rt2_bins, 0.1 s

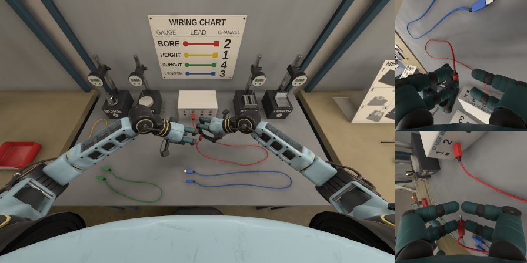R 461 -13 89, 24 72 -66, -19 -63 -75, 2, tips 19 -10 106, 19 8 105, -19 12 107, -19 -12 107. L 404 25 117, 13 -61 -78, 33 77 -55, 29, tips 19 23 109, 19 -23 109, -19 -23 109, -19 23 109. Base. Head 0 57. Camera 123 0 618, 54 0 -84, 0 -100 0

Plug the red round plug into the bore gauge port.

0 128 128 128 128 128 128 250 128 128 128 128 128 128 128 128 128 128 128 128 128 128 128 128 129 130 189 128 128 128 128 128 128 128 128 128 128 128 128 128 128 128 128 128
